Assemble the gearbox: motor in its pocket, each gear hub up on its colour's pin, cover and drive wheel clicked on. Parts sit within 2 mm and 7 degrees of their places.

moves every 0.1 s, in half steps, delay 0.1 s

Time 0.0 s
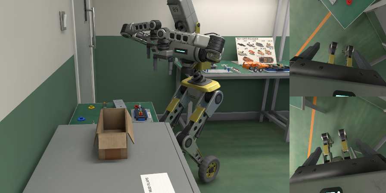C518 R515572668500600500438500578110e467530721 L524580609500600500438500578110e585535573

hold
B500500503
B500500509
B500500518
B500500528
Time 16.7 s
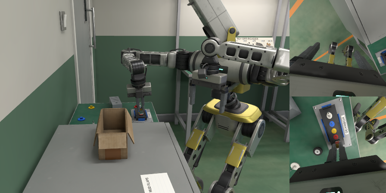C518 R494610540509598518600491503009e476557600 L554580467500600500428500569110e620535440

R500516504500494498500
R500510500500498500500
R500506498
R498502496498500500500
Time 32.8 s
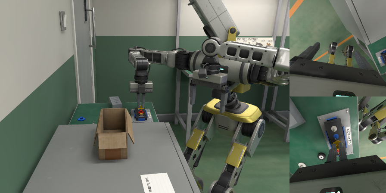C518 R494612552499600500600501509009e484558623 L554580467500600500428500569110e620535440

R500498500
R500492500
R498490498
R498490498
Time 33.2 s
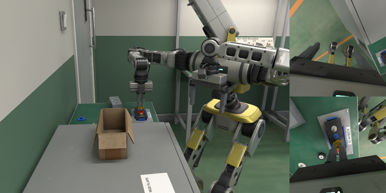C518 R494611552500600500600500509009e484558623 L554580467500600500428500569110e620535440

R500490500
R502492500
R500496500
hold
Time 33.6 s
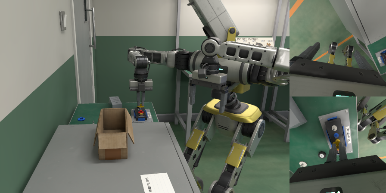C518 R494609551500600500600500509009e484557623 L554580467500600500428500569110e620535440

hold
hold
R500508500
R500516498
R500520498
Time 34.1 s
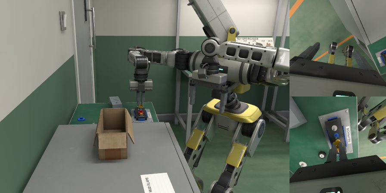C518 R493610551500600500600500509009e484557623 L554580467500600500428500569110e620535440

R500518500
R500516500
R502514500
R500508500
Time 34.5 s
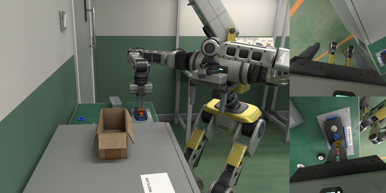C518 R493614551500600500600500509009e484558623 L554580467500600500428500569110e620535440

hold
R500502500
hold
R500502500500500500512
hold
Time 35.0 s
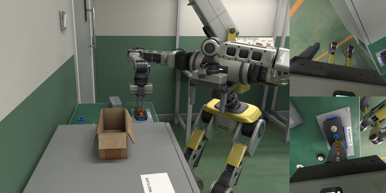C518 R493615551500600500600500509009e484558623 L554580467500600500428500569110e620535440

hold
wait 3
R500482500
R494464500500496500500
R462460494500478500500
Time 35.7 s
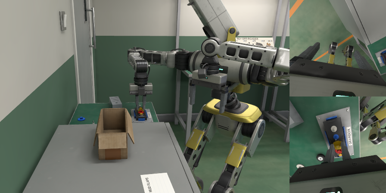C518 R493613551500600500600500509021e484558623 L554580467500600500428500569110e620535440

R424466489500456500500
R402478485500444500500
R394490483500440500500e490494476
R390500483500440500500e488492470
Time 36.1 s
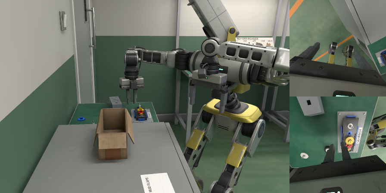C518 R479606549500600500593500536021e483557621 L554580467500600500428500569110e620535440

R388506483500440502500
R390512483500440502500
R390516483500438502500
R390520483500438502500
